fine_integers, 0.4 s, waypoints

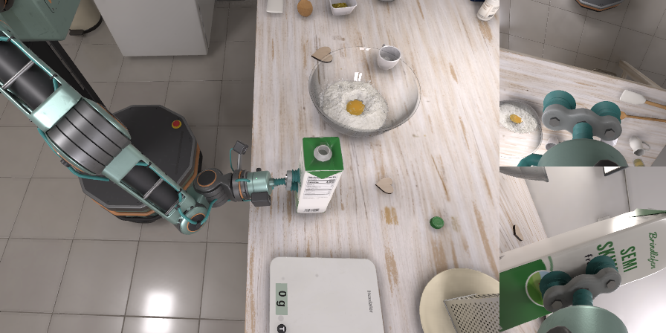R 688 -448 933, 98 1 21, -21 -1 98, 0. L 515 -1 1179, 0 0 -100, 0 100 0, 40. Camera 634 -738 1562, -7 45 -89, 100 4 -6
68792,-44842,93292,10566,10602,13204,0,51455,-75,117911,-4,-31407,-19,4000

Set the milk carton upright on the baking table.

68472,-44854,93499,10399,10416,13267,0,51364,-16,117960,-8,-31416,-7,4000
